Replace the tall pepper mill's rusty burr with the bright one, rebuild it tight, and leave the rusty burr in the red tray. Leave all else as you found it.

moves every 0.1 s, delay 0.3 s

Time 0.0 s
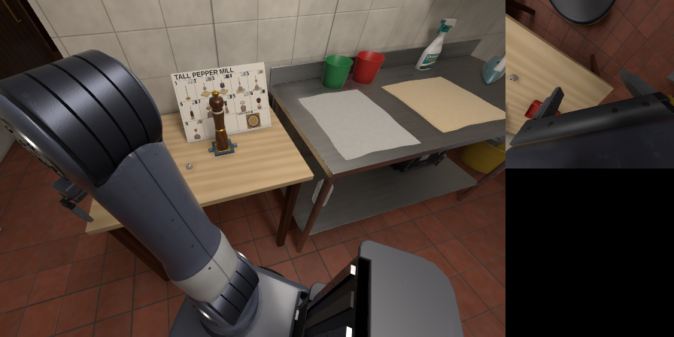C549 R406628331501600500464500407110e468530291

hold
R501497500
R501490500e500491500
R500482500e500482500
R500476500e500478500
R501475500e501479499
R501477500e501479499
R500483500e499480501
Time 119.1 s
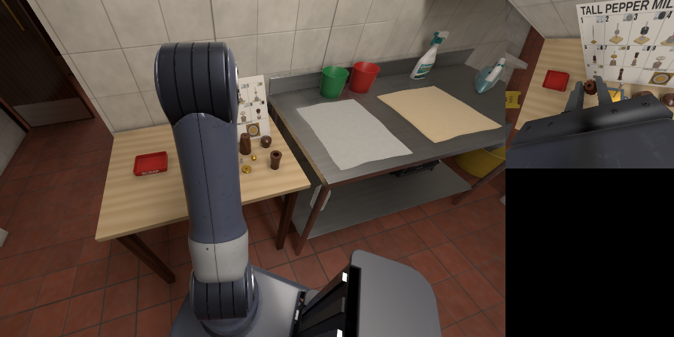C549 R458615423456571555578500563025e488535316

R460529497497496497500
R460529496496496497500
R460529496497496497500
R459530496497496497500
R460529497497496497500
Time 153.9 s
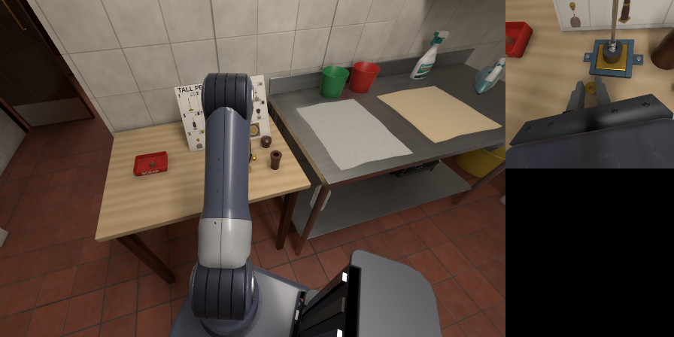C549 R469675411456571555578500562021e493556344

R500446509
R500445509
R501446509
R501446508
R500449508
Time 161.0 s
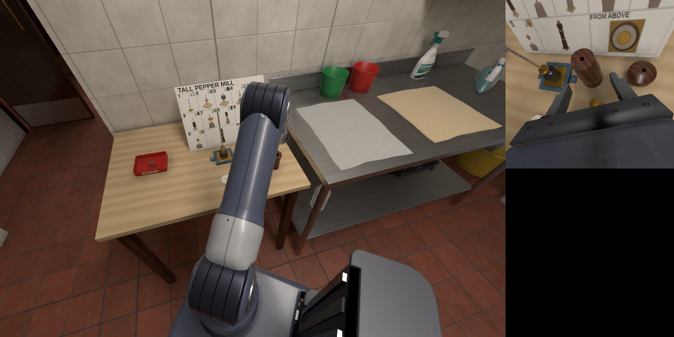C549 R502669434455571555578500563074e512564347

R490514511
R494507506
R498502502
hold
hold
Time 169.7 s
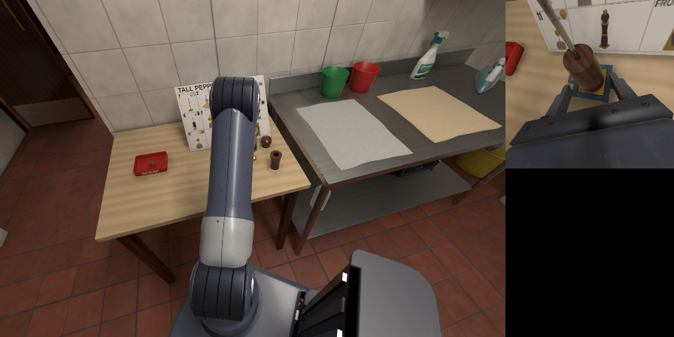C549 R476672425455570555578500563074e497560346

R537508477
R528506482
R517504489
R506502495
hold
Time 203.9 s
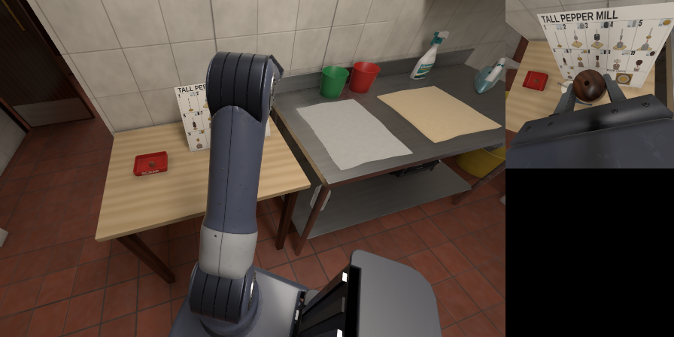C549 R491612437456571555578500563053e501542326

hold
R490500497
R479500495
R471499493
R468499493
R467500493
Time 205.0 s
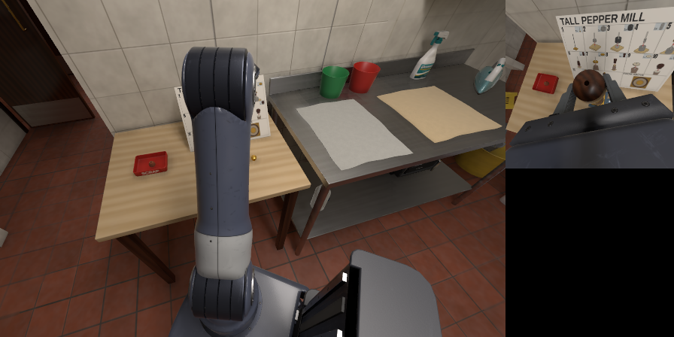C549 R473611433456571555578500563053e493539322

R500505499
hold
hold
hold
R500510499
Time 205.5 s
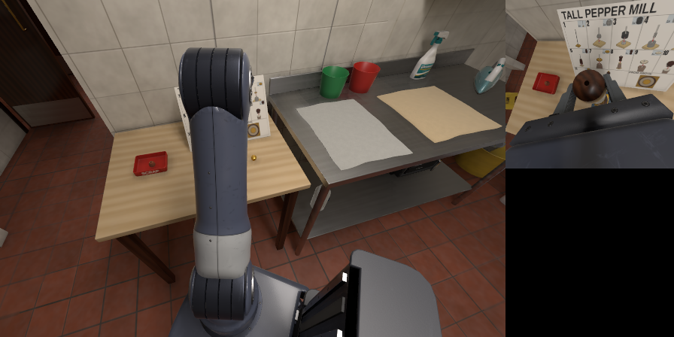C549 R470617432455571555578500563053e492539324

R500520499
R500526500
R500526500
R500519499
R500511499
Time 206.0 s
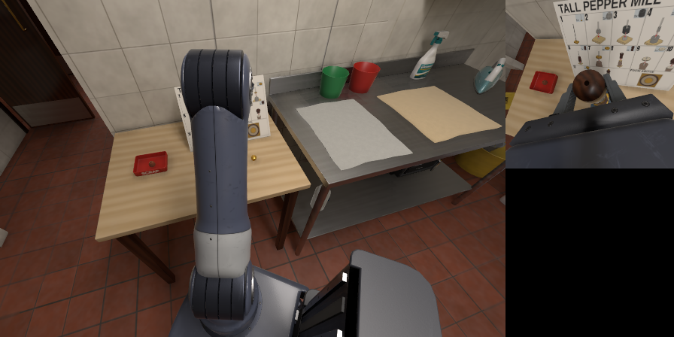C549 R470622432456571555578500563053e493540325

R500504499
hold
hold
R500501499500500500521
hold
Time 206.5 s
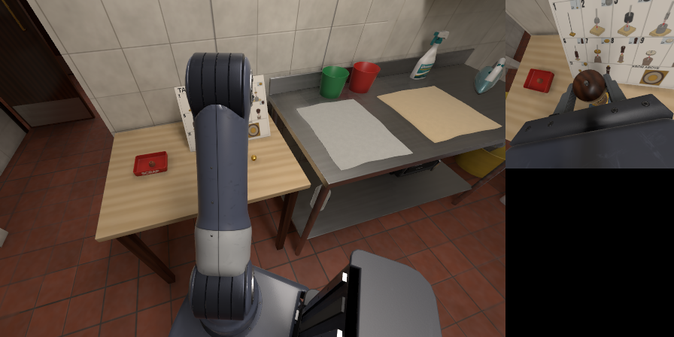C549 R470630432456570555578500562053e493543329

hold
hold
hold
hold
R502497496
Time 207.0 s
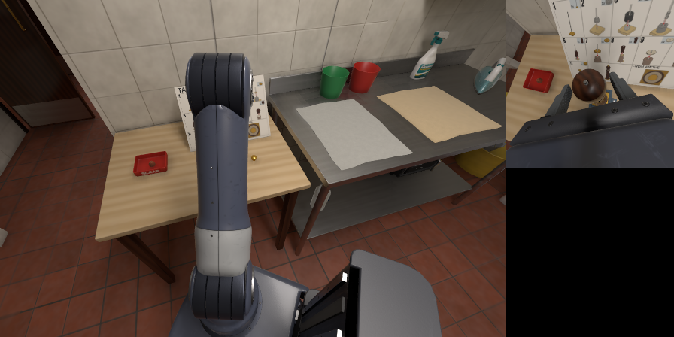C549 R470630432456570555578500562074e493543329

R507493490
R514490483500500499500
R518489479499500499500
R519497482497499498500
R519510489494497495500
R520524496490496492468
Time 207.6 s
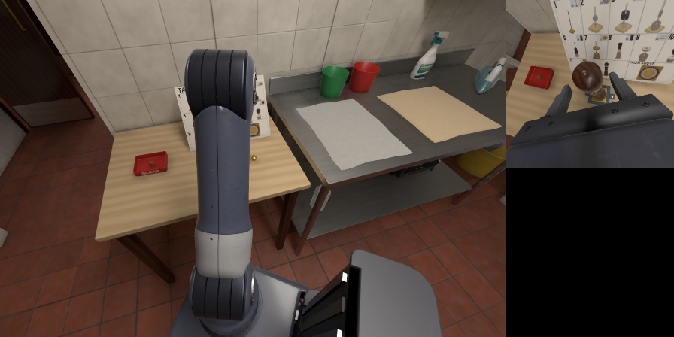C549 R475627427456571555578500562074e494540325

R522537500487494488500
R524543502486493486500
R525544502486494486500
R526545502486494485500
R526544502486494485500
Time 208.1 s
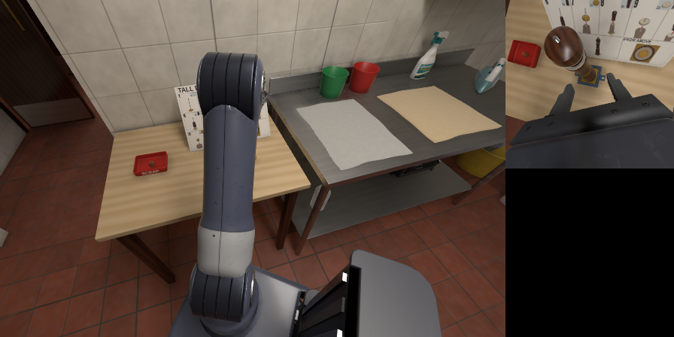C549 R486639423464585539573500569060e497543328

R526543502487494485500
R526541503488493484500
R522536502490494486500
R516526501493496489500
R510515500496498493500
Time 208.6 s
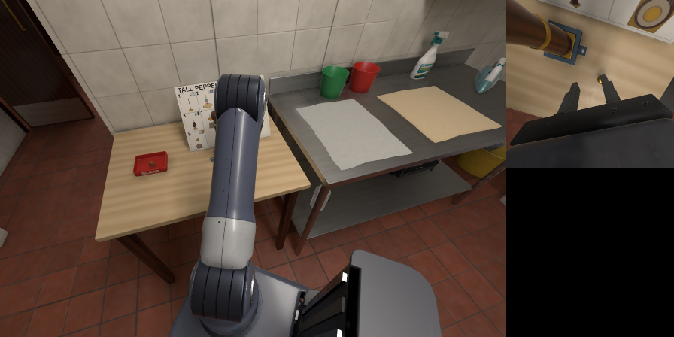C549 R501663425486598511564500577042e499559346

R504506500498499497500
hold
hold
R499507499
R499516499
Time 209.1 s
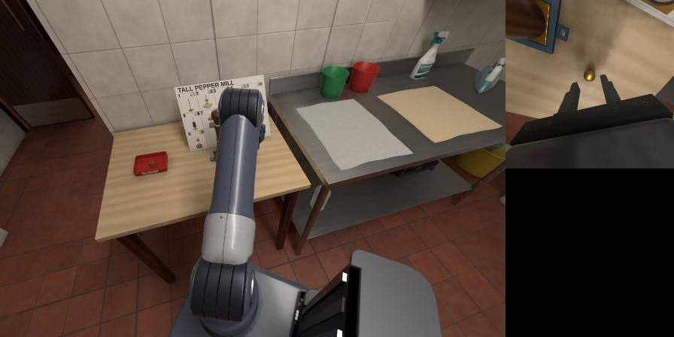C549 R508674425500600500559500581042e499571354

R500522499
R500522499
R500516499
R500508499
hold
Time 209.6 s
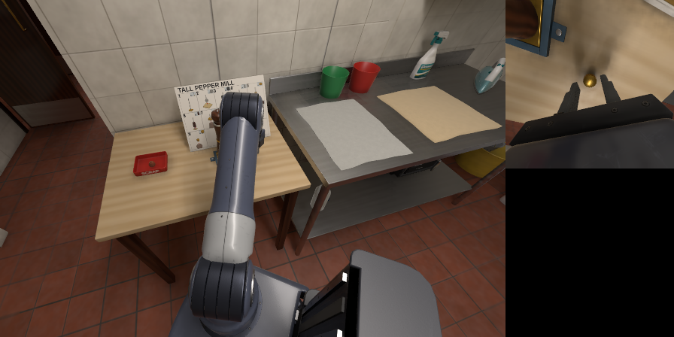C549 R507683425500600500559500581042e499576357

R500500499
R500499499500500500460
R500499499500500500460
R500499499500500500460
hold
hold
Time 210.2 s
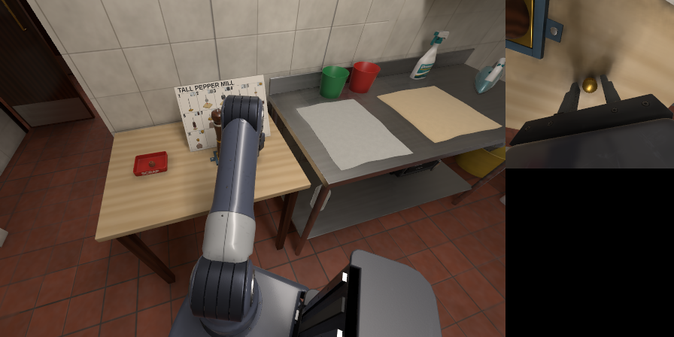C549 R507685425500600500559500581040e499577357

hold
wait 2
R499488499
R499475499501499500500
R497461500501495500500
R495451500500490500500
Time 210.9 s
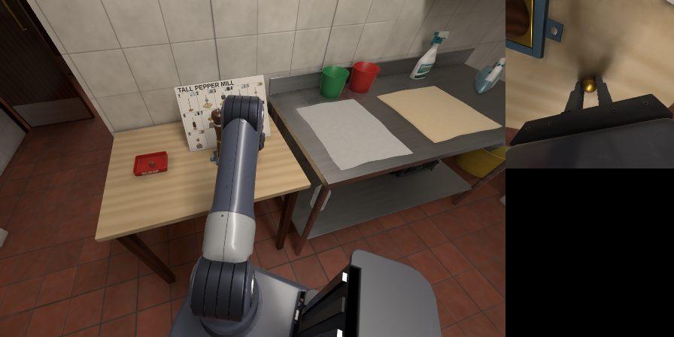C549 R508685425500600500559500581025e499577357

R493446501499485500500
R491446500499482500500
R489447500500480500500
R489447500500479500500
R488447501500476500500
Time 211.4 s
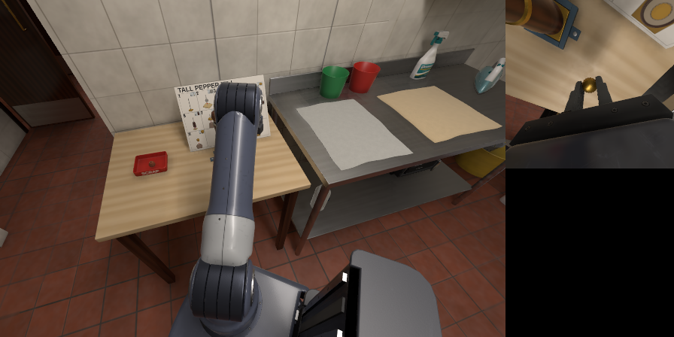C549 R505660426500600500544500590025e498566351

R486450501500472500500
R484456501500469500500
R483463501500468500500
R484471501500467500500
R484478501500467500500
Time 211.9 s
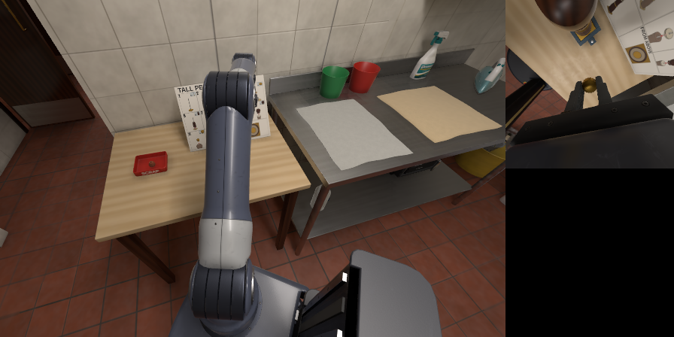C549 R498632427500600501498499600025e494557344

R483485501500467500500
R483489501500467499500
R484491501500467499500
R484492501500467500500
R484492501500467500500
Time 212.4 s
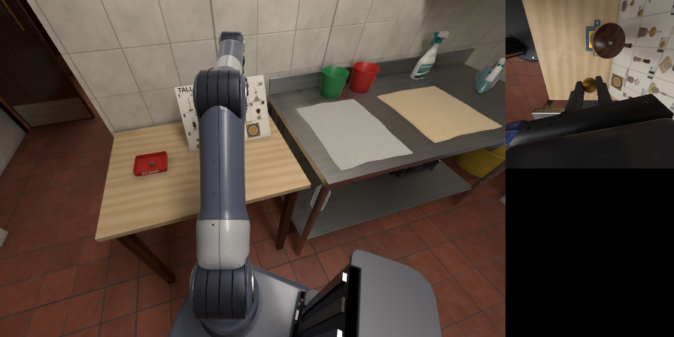C549 R489620428499600500439499579025e490556343

R483492501500467500500
R484492502500467500500
R484492501500467500500
R484492501500467500500
R485492501500469500500
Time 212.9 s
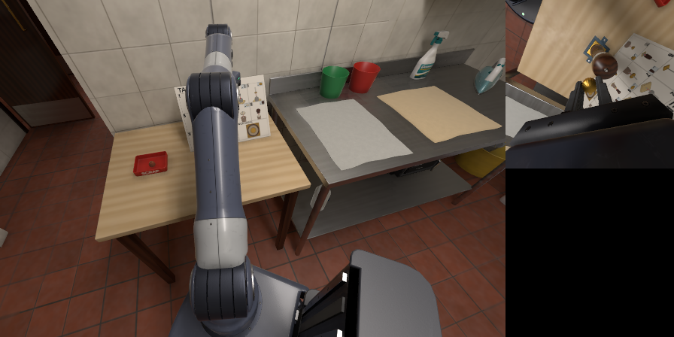C549 R480615429500600500404500527025e486558345

R487493501500475500500
R491495500500483500500
R496497499500491500500
hold
hold
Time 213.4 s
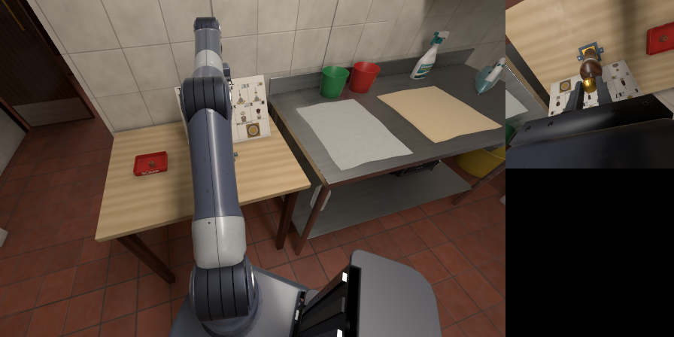C549 R472612431500600499404500473025e482561347

hold
hold
hold
R501500498
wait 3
R500505499501499500500
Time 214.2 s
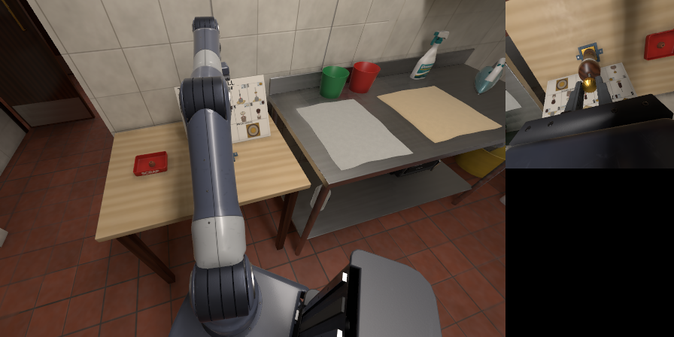C549 R472612430500600499405500468025e482561347

R500512499
R500514499
R500512499
R500509499
R500506499
hold
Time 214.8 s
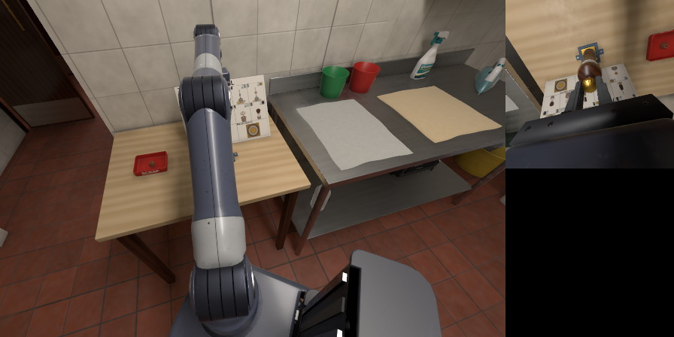C549 R472617430500600500405500468025e482560346

hold
R500500499500522500500
R500500499500543500500
R500500499500550500500
R500500499500551500500
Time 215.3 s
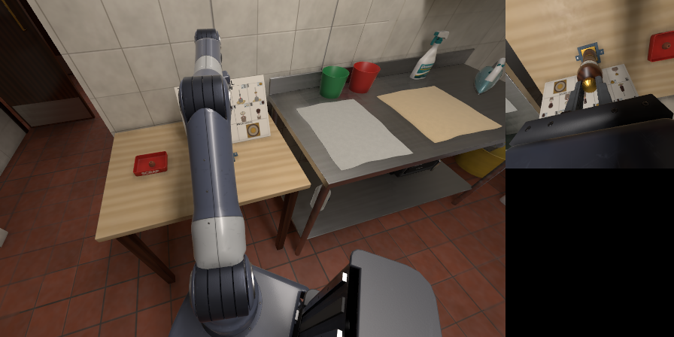C549 R472619430500600500404500472025e482560346

R500500499500551500500
R499500499500551500500
R499500499500551501500
R500500499500551501500
R500500499500551501500
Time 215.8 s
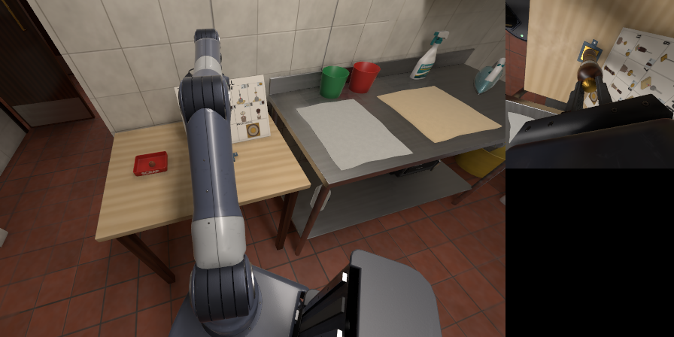C549 R472619431501600500422500563025e482560347

R499500499500551501500
R499500499500551501500
R499500499500551501500
R500500499500551500500
R500500499500551500500
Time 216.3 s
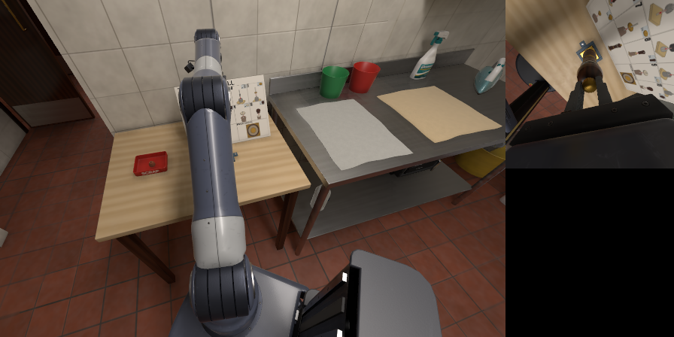C549 R472619430500600500508500600025e482560347

R499500499500551500500
R499500499500547501500
R500500499500529501500
R500500499500510500500
hold
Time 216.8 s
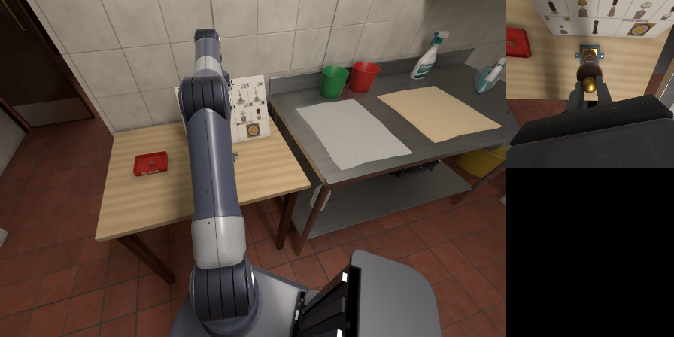C549 R472619430500600500587500550025e482560347

hold
R499500499500500500510
R499500499500500500509
hold
R501499499
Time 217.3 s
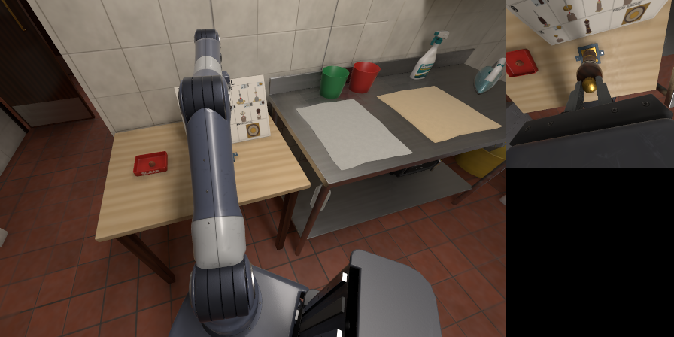C549 R472619430500600500594500534026e482560347

R501499499500496500500
R500499499500477500500
R500499499500457500500
R500499499500448500500
R500499499500446500500
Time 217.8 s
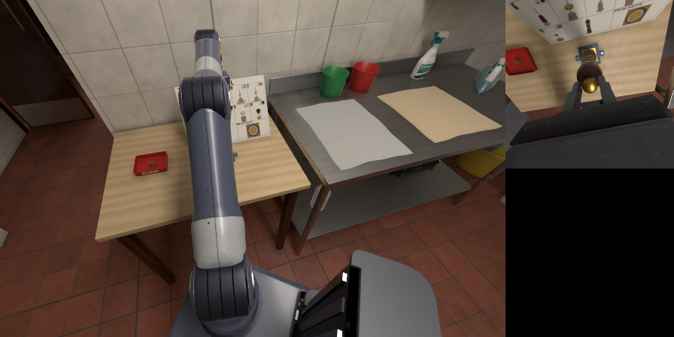C549 R472619430500600500591500541034e482560347

R500499499500445500500
R500499499500445500500
R500500499501446500500
R500500499501446500500
R500499499500446500500
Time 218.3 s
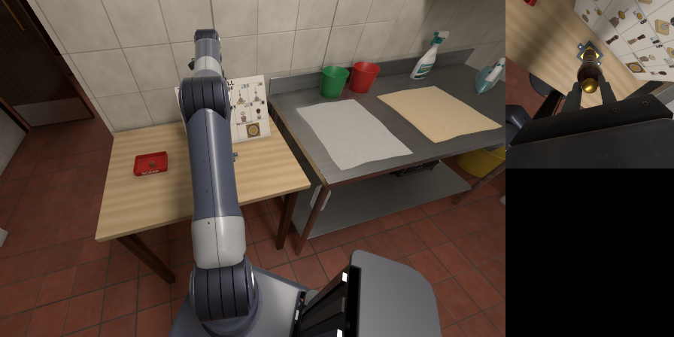C549 R472619430500600499514501599034e482560347

R500499499500446500500
R501499499500446499500
R501499499500445499500
R500499499500445500500
R500499499500445500500
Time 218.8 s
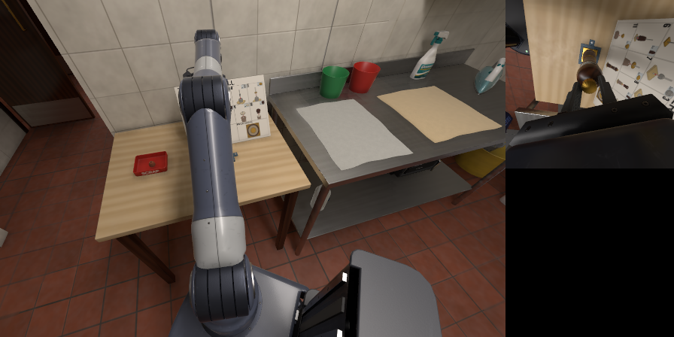C549 R472620430500600500423500563034e482560347

R500499499500446500500
R500499499500446500500
R500499499500446500500
R500499499501446499500
R500500498501445499500
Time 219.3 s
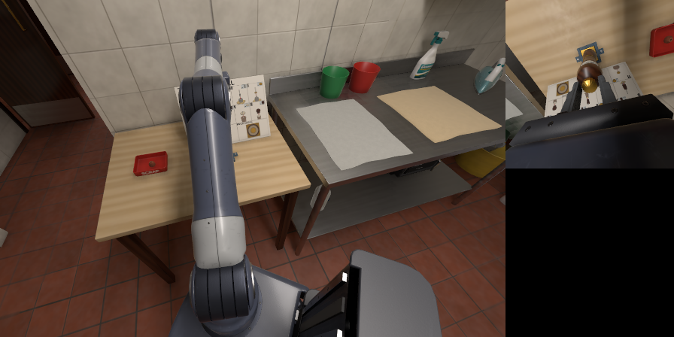C549 R472619431500600500406500465034e482560347

R500499498500445500500
R500499499500446500500
R500499500500445500500
R500499499500446499500
R500500499501446499500
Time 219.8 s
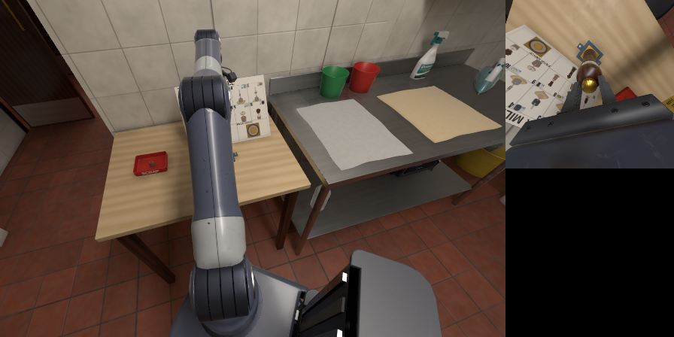C549 R472619430500600500483500401034e482560346

R500499499501445500500
R500499499500445500500
R500499499500446500500
R500499499500450500500
R500499499500468500500
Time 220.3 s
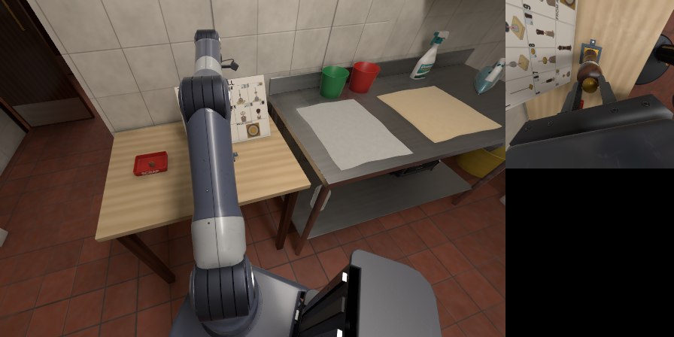C549 R472619431500600500577500436034e482560346

hold
hold
R500499498500500500466
hold
hold
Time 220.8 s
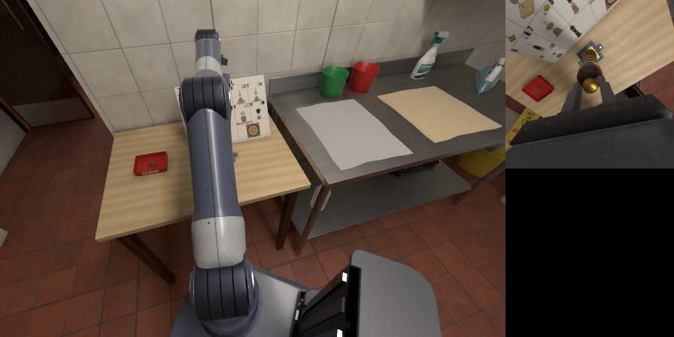C549 R472619431500600500599500490034e482560347

hold
R500499499
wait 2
R500499499501523500500
R500499499500547500500
R500499499500554500500
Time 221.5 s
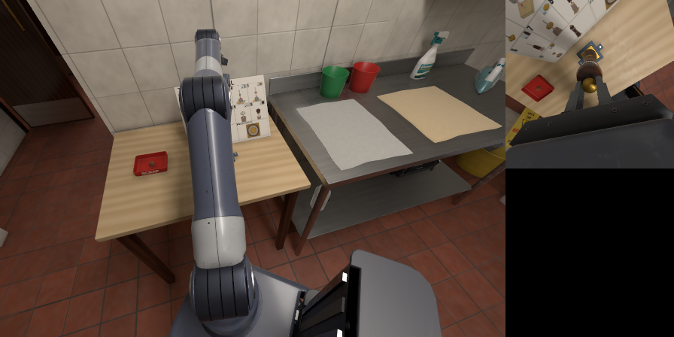C549 R472619430500600499599500490025e482560347

R500499499500554500500
R500499499500554500500
R500499499500554500500
R500499499500554500500
R500499499500555501500
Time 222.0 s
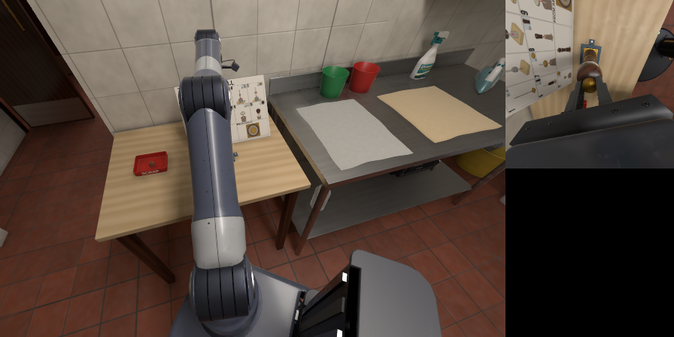C549 R472619430500600500556500417025e482560346

R500499499500555501500
R500499499500555501500
R500499499500554500500
R500499499500554500500
R500499499500554501500
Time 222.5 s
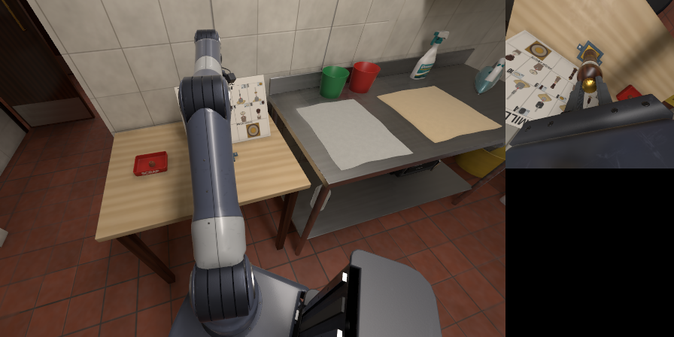C549 R472619430500600500457500410025e482560346

R500499499500555501500
R500499499500554501500
R500499499500554501500
R500499499500555501500
R500499499500555501500
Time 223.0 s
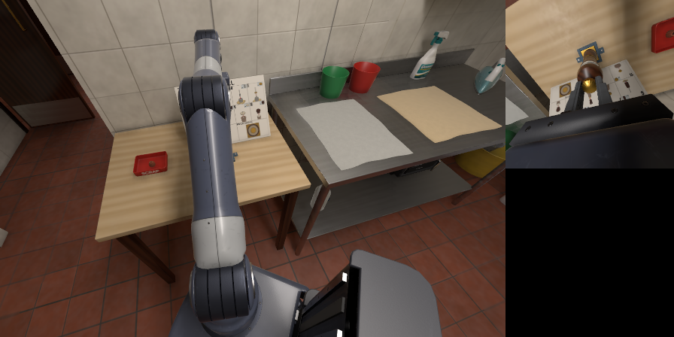C549 R472620430501600500400501491025e482560347

R500499499500554501500
R500499499501554501500
R500499499501555501500
R500499499500555501500
R500499499500555500500
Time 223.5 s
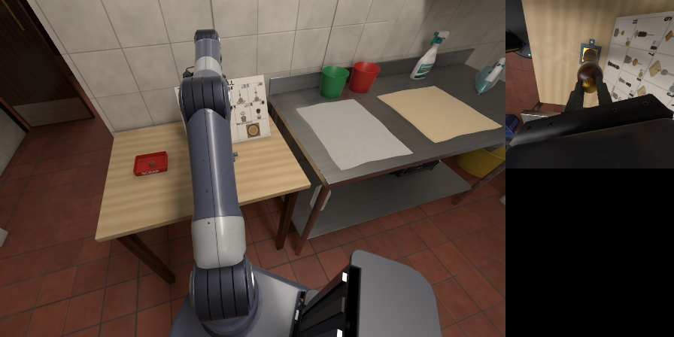C549 R472620430500600499442501581025e482561347

R500499499501554500500
R500499499501554500500
R500499499500554500500
R500499499500554500500
R500499499501551500500
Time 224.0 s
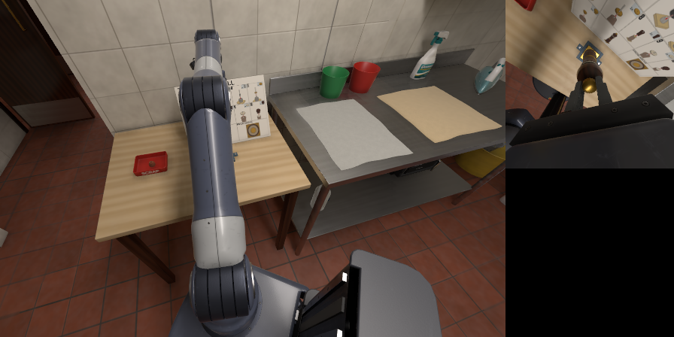C549 R472620430500600500541500591025e482560347

R500499499500532500500
hold
hold
hold
R500499499500500500510
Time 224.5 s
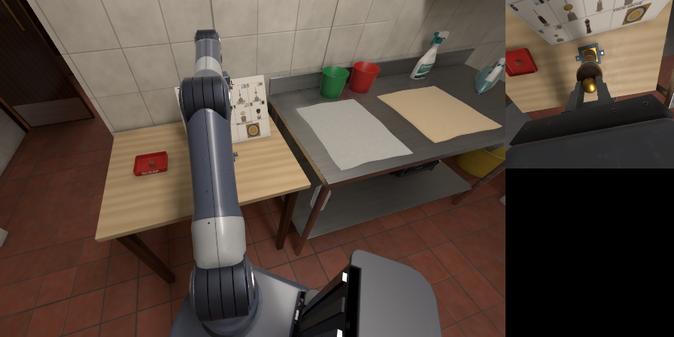C549 R472620430500600499594500534025e482560347

R500499499500500500509
hold
hold
R500500499500488500500
R500500499500465500500
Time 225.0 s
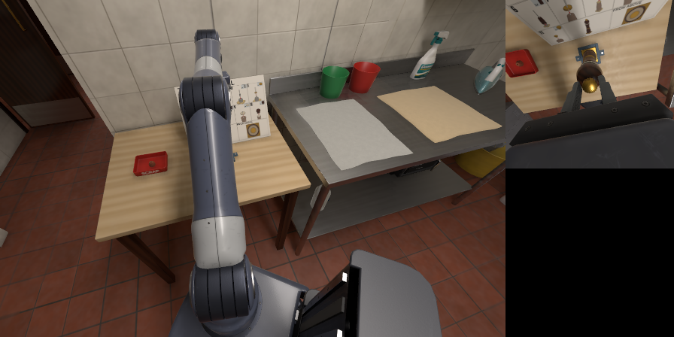C549 R472620430500600500594500534034e482560347

R500499499501450500500
R500499499501446500500
R500499499500446500500
R500499499500445500500
R500499499500446500500
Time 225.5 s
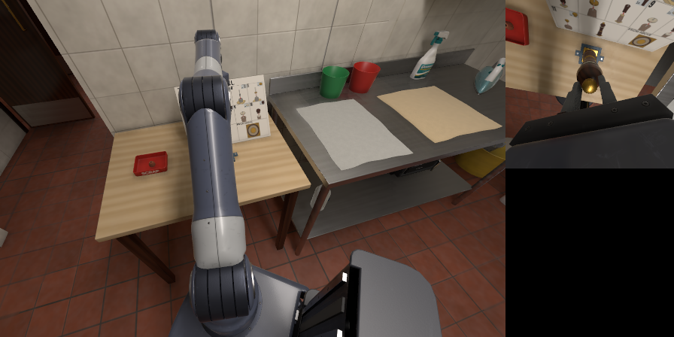C549 R472620430500600500562500578034e482560347

R500499499500446499500
R500499499500446499500
R500499498500446500500
R500499498500445500500
R500499499500445500500
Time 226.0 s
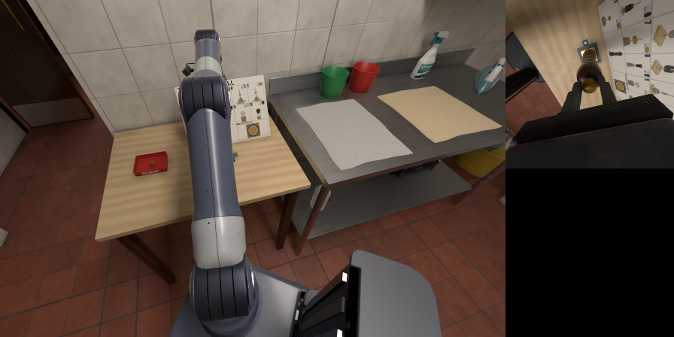C549 R472620431500600500464500593034e482560347

R500499499500446500500
R500500499500446500500
R500499499501446500500
R500499499501445500500
R500499499500446499500
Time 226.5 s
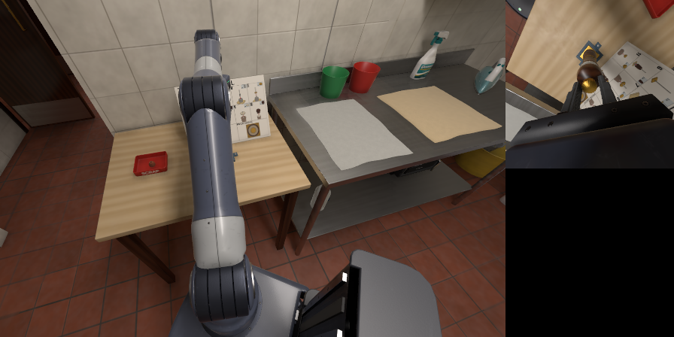C549 R472620430500600500401500516034e482560347

R500499499500446499500
R500499499500445500500
R501499499500446500500
R500500499500446500500
R500500499501445499500
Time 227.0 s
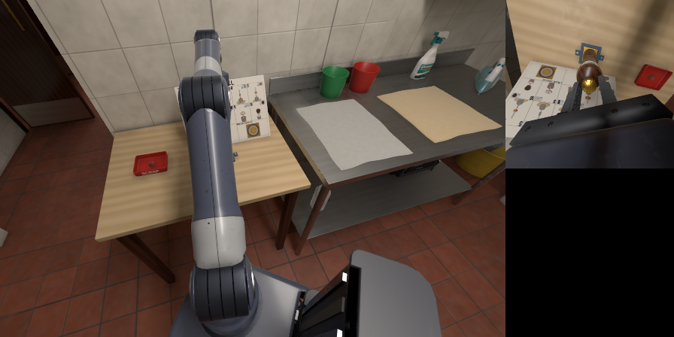C549 R472620430500600500436500423034e482560346

R500499499501446499500
R500498499500446500500
R500499499500446500500
R500500499500445500500
R500499499500445500500
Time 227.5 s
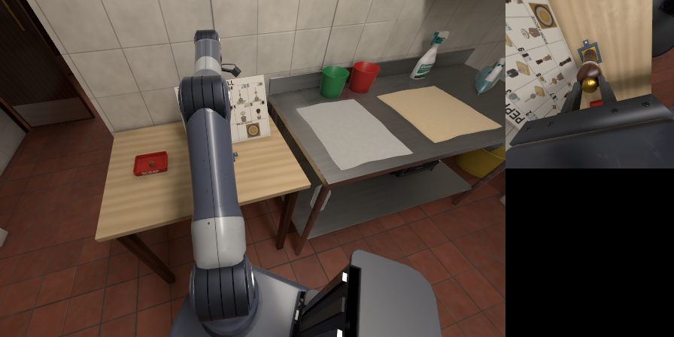C549 R472620430500600500534500406034e482560346

R500499499500445500500
R500499499501458500500
R500500499501480500500
hold
hold
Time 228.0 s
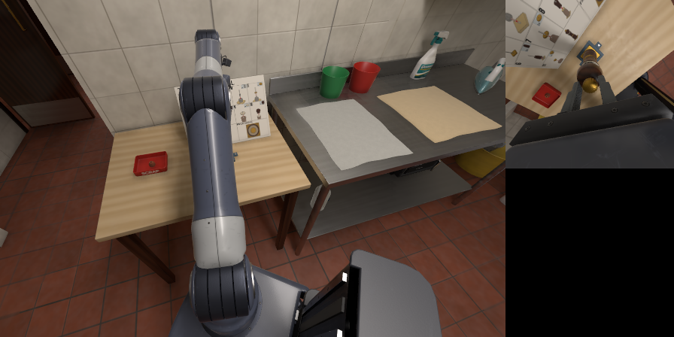C549 R472620430500600499598500480034e482560347

R500498499500501500466
hold
hold
R500500499
hold
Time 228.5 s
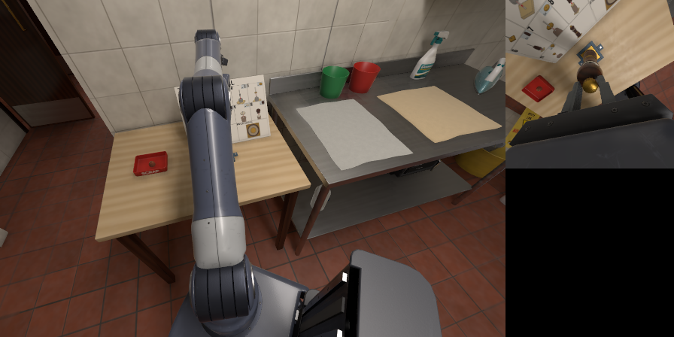C549 R472619431500600500599500489028e482560347

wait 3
R500500499500523500500
R500500499500546500500
R500500499500553500500
R500500499500554500500
R499500499500555500500
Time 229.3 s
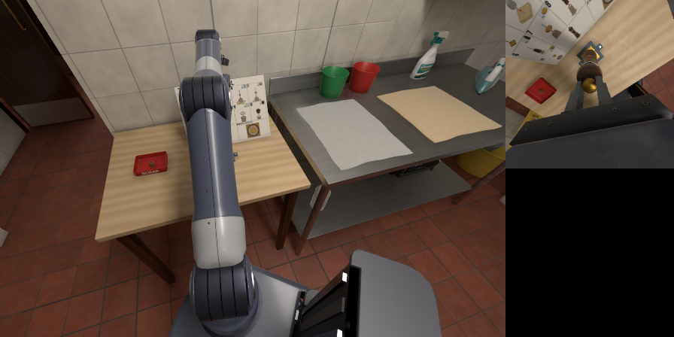C549 R472620431499600500597501475025e482560347

R499500499500555500500
R499500499500554501500
R500500499500554501500
R500500499500554501500
R499500499500555501500
